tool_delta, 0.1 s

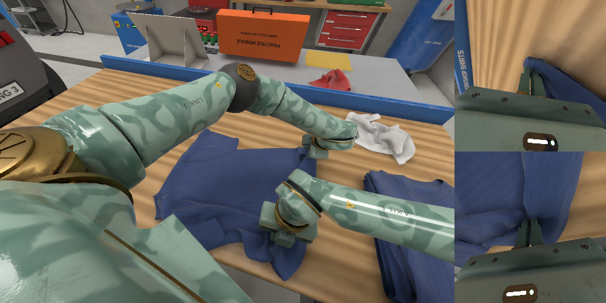R 124 487 140, -1 100 -2, 95 0 -30, 6. L 293 479 453, 8 80 59, -10 60 -80, 4. Base. Head 43 49. Camera 1332, 0 75 66, 100 0 0

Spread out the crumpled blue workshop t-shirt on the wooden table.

R500500500500500500494 L500500500500500500498 B500500500
